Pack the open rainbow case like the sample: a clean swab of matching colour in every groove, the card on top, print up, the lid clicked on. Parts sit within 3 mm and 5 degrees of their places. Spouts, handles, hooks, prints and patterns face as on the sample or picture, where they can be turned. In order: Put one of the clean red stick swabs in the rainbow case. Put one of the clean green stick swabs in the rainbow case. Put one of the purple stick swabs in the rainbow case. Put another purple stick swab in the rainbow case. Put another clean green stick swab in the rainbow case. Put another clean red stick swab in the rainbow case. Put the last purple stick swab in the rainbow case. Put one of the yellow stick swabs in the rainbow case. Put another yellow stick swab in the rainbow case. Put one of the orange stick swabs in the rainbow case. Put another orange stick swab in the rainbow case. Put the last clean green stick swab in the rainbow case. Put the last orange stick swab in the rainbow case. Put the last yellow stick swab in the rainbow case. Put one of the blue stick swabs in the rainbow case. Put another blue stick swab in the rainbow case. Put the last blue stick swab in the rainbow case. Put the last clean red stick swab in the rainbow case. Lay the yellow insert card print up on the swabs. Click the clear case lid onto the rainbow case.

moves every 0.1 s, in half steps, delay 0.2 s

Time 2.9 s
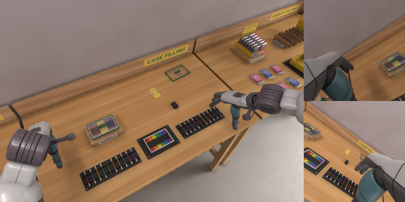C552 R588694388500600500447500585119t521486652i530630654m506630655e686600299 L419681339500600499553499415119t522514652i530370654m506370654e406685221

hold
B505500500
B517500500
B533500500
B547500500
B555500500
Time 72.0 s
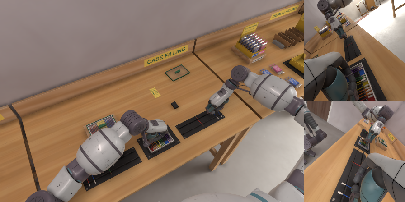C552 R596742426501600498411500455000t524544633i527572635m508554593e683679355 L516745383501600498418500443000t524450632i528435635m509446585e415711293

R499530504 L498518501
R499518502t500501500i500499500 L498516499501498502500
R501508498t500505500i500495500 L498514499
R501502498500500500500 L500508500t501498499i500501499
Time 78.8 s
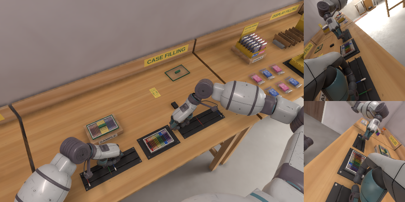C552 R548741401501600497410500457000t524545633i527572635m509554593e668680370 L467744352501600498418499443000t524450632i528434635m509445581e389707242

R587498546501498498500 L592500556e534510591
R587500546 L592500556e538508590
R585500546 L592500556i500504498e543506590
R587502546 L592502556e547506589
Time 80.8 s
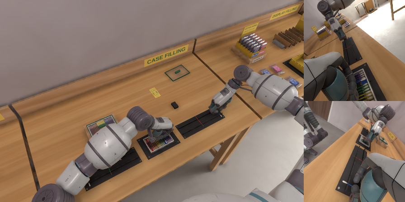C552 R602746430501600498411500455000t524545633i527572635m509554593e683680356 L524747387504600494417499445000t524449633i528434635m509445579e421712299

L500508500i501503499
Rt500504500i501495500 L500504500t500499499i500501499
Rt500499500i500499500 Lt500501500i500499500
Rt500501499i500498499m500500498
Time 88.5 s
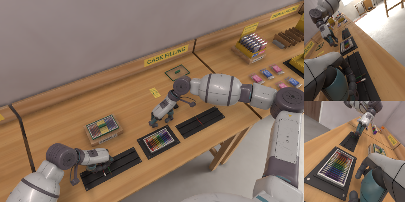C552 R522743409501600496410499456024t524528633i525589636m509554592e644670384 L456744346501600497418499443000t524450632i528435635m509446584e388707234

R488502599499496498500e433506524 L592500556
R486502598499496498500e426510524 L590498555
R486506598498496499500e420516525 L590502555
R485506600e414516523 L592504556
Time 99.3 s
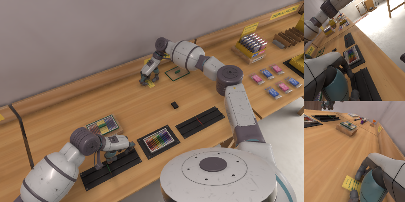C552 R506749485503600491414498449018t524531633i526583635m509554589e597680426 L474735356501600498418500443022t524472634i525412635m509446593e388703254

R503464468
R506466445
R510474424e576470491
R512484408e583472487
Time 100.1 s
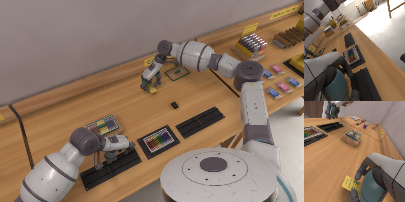C552 R509740464504600492414499449017t524531633i525583636m509554588e618671423 L474735356501600498418500443022t524472634i525412635m509446593e388703254

R514500396e557494483
R512496395e551494484
R514504394e546498484
R511496397e540492485
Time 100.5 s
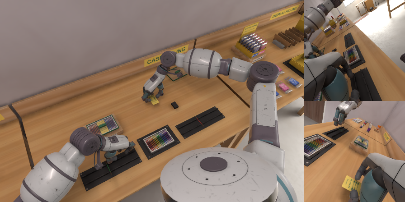C552 R511739442503600492414499450017t524531633i525583636m509554588e631668420 L474735356501600498418500443022t524472634i525412635m509446593e388703254

R514502396e536494485
R511500397e536494485
R511502397e529494488
R513504398e526494489
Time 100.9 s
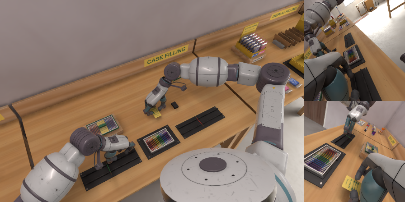C552 R514740420503600491414499450017t524531633i525583636m509554588e640667417 L474735356501600498418500443022t524472634i525412635m509446593e388703254

R513504398e522494490
R512502403
R511504412
R509504434
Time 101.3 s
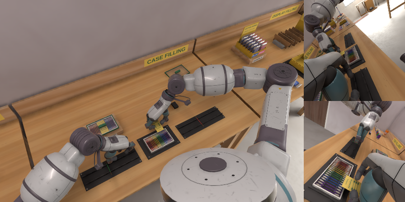C552 R517740399503600491414498450017t524531633i525583636m509554588e646665414 L474735356501600498418500443022t524472634i525412635m509446593e388703254

R505504456
R502502478e501492498
Re500496500
hold
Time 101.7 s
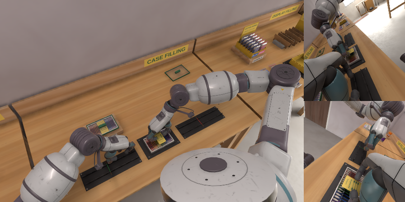C552 R519741384503600491414498450017t524531633i525583636m509554588e648666413 L474735356501600498418500443022t524472634i525412635m509446593e388703254

hold
R499510502
R499520502498498499500
R500524500
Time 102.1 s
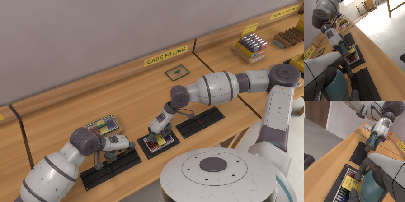C552 R519741383503600491414498450017t524531633i525583636m509554588e648665413 L474735356501600498418500443022t524472634i525412635m509446593e388703254

R500522500
R500516500
R500510500
R500506500i500499500
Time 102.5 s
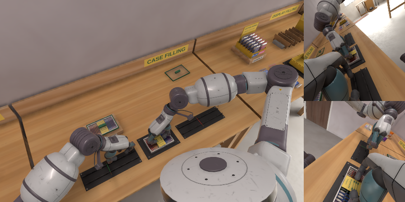C552 R519745383504599490414498449017t524531633i525583636m509554588e647667414 L474735356501600498418500443022t524472634i525412635m509446593e388703254

Rt500499500i500501500
hold
Rt500498500i500502500
Rt500497500i499505500m500500502
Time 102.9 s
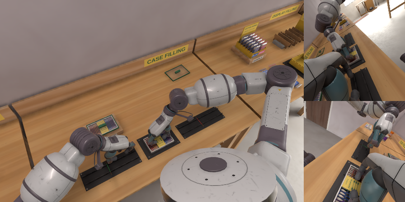C552 R519747383504599490414498449018t524530633i525584636m509554588e646668414 L474735356501600498418500443022t524472634i525412635m509446593e388703254

Rt500498500m500500504
Ri500502499
hold
Rm500500501
hold
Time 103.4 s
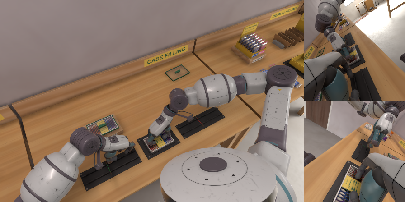C552 R519747383504599490414498449023t524528633i525588635m509554592e646668414 L474735356501600498418500443022t524472634i525412635m509446593e388703254

R500496500
R500490500
R500484500e502488499
R501480502t500499500i500502500e505486497
R502482513t500496500i499504500
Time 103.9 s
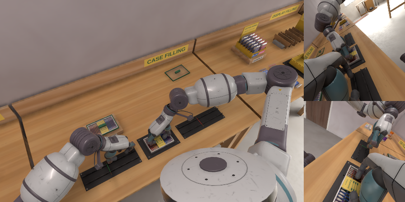C552 R519746383503599490414498449023t524528633i525588635m509554592e647668414 L474735356501600498418500443022t524472634i525412635m509446593e388703254

R508488529
R513494554t500498500
R518494574502498501500
R522496588e517506492
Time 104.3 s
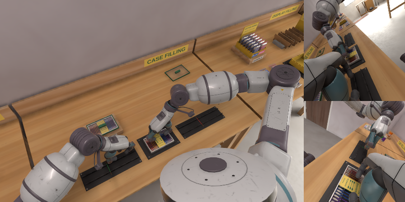C552 R520742387503599490414498449028t524524633i525592635m509554592e648666413 L474735356501600498418500443022t524472634i525412635m509446593e388703254

R524498595e517502492
R524498597502500501500e510502495
R524498597504498501500
R526500597
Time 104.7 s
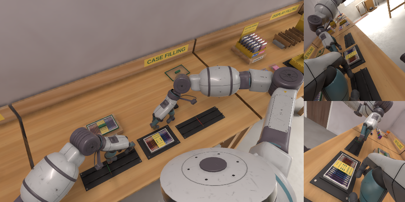C552 R524742406503600491415497448028t524524633i524592635m509554592e652668411 L474735356501600498418500443022t524472634i525412635m509446593e388703254

R526500597
R524498597504500499500e493498504
R524500597504498499500e490496505
R524500597e485502508
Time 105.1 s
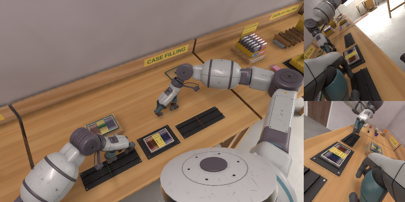C552 R530741426502600492415497447028t524524633i524592635m509554592e653670411 L474735356501600498418500443022t524472634i525412635m509446593e388703254

R524500597504498501500e480506511
R524498597e478498510
R524500595
R524502597504500499500
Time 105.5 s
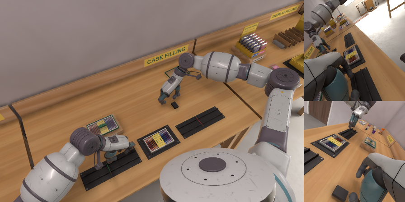C552 R535741446501600494416497446028t524524633i524592635m509554592e650671413 L474735356501600498418500443022t524472634i525412635m509446593e388704254

R524504597504498499500
R524502597504498499500e460500517
R524502597
R524502597504500499500
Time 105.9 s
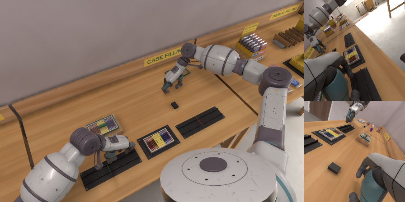C552 R540741466500600495416498445028t524524633i524592635m509554592e643672416 L474735356501600498418500443022t524472634i525412635m509446593e388703254

R522502596504498499500
R524504597504498499500e431508523
R522504596e424508519
R523504592504500499500e414514523
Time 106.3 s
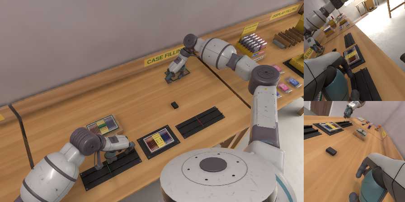C552 R545741487500600497417498444028t524524633i524592635m509554592e633674420 L474735356501600498418500443022t524472634i525412635m509446593e388703254

R520504583e410516517
R515504563505498497500
R509504542
R505502520
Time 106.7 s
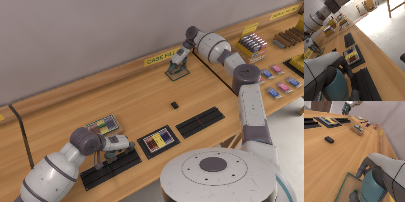C552 R550742505499600498417498444028t524524633i524592635m509554592e615676424 L474735356501600498418500443022t524472634i525412635m509446593e388703254

hold
R500500500
hold
R499502502
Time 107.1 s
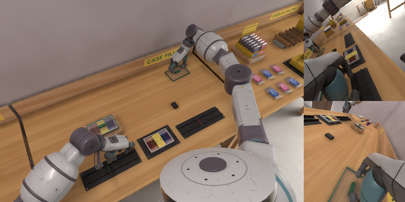C552 R551743509500600499418500443028t524524633i524592635m509554592e607678425 L474735356501600498418500443022t524472634i525412635m509446593e388703254

R501510502
R503520503
R503524503
R503522503
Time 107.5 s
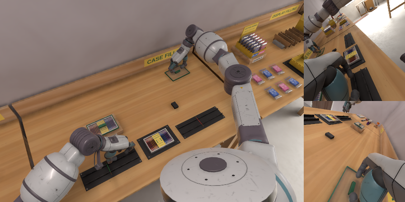C552 R551744509500600500418500443028t524524633i524592635m509554592e606679425 L474735356501600498418500443022t524472634i525412635m509446593e388703254

R502514501
R500510500
R500506500
hold
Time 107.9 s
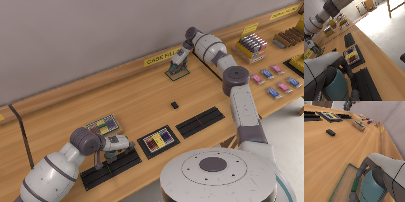C552 R551748509500600500418500443028t524524633i524592635m509554592e605681425 L474735356501600498418500443022t524472634i525412635m509446593e388703254

hold
Rt500503500i500497500
Rt500504500i500495500
Rt500505500i501495500
Rt500504500i501495500
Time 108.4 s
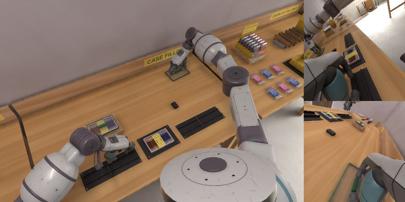C552 R551748509500600500418500443026t524526633i525590635m509554592e605682425 L474735356501600498418500443022t524472634i525412635m509446593e388703254

Rt500503500i500496501
Rt500499499i500499500
Rt500502499i500497499m500500498
Rt501506498i501494498m500499496
Rt501508498i501494498
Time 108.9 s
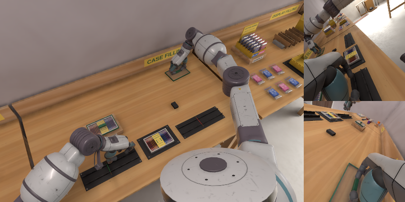C552 R551748509500600500418500443021t524528634i525586635m509554592e605682425 L474735356501600498418500443022t524472634i525412635m509446593e388703254

Rt501509498i501492498m500500496
R500496500m500500496
R500492500m500500496
R500486500i501492497m500500496
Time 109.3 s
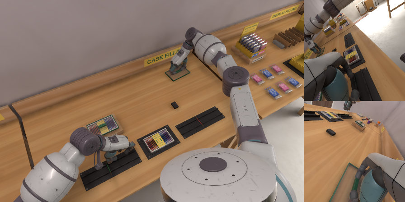C552 R551748509500600500418500443019t524530633i525585635m509553588e605682425 L474735356501600498418500443022t524472634i525412635m509446593e388703254

R500480500
R498476493m500500496
R494472479
R489472459e567466491
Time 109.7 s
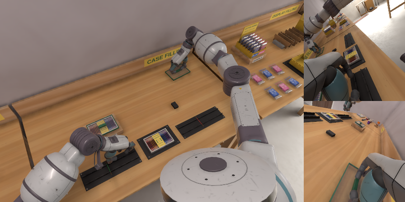C552 R551746510500600500418500443019t524530633i525585635m509554583e606680425 L474735356501600498418500443022t524472634i525412635m509446593e388703254

R485474437499502502500m500502499
R480482419
R477488408499502502500
R474492403e582480476
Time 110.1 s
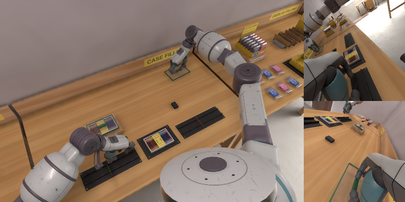C552 R549740502501600500417501444019t524530633i525585635m509554580e618674424 L474735356501600498418500443022t524472634i525412635m509446593e388703254

R475496401498502501500
R473494400
R474496403
R474496403498502501500e550494477
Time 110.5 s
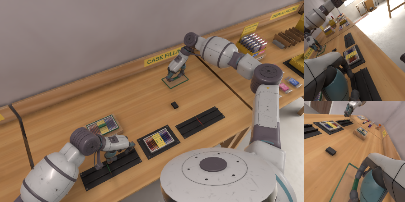C552 R544739482501600501417501445020t524530633i525585635m509555579e636671418 L474735356501600498418500443022t524472634i525412635m509446593e388703254

R474498403e544492479
R473498400e539494480
R475500401e534496483
R474498403499502502500e529496486
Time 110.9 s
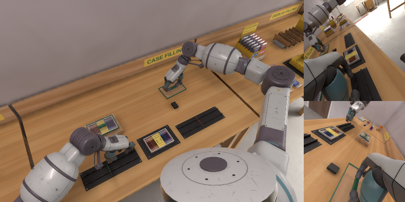C552 R539738462501600500416501446020t524530633i525585635m509555579e646669414 L474735356501600498418500443022t524472634i525412635m509446593e388703254

R474502403e525498486
R474500403e520498489
R474498405498502501500e515496492
R474504403e510498495
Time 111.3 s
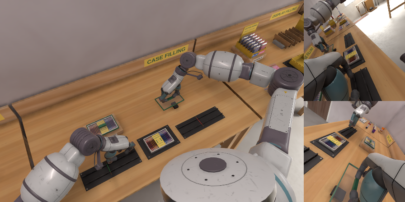C552 R533738442501600501415501447020t524530633i525585635m509555579e652668411 L474735356501600498418500443022t524472634i525412635m509446593e388704254

R472502402e507498496
R474502403e502498499
R476504403499502502500e499494498
R474504403
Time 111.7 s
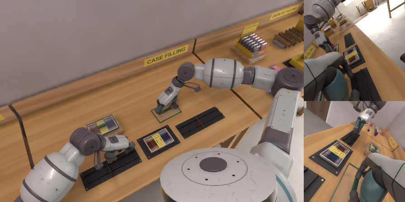C552 R528738421500600500415500448020t524530633i525585635m509555579e654667410 L474735356501600498418500443022t524472634i525412635m509446593e388703254

R474504403
R475506407
R476506412498502501500e481488509
R480506427
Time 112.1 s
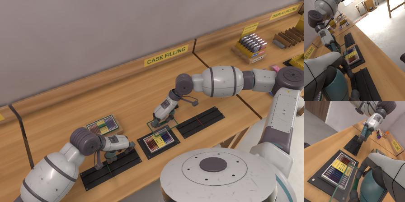C552 R523739401500600501414500449020t524530633i525585635m509555579e653666410 L474735356501600498418500443022t524472634i525412635m509446593e388703254

R486506448
R492506469
hold
R501500498500500500500
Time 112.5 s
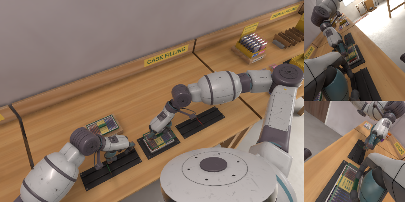C552 R518740386500600500414500449020t524530633i525585635m509555579e649664412 L474735356501600498418500443022t524472634i525412635m509446593e388703254

hold
hold
R499508502498502499500t501509497i502490496m500500499
R499518502t501510497i502489496
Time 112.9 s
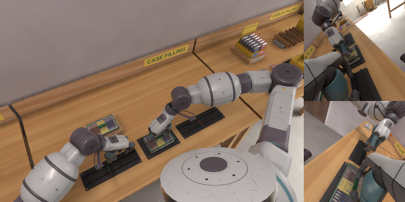C552 R518741384500600500414500449020t524530633i525585635m509555579e649664412 L474735356501600498418500443022t524472634i525412635m509446593e388703254

R500518500498502499500
R500512500
R500508500
R500508500
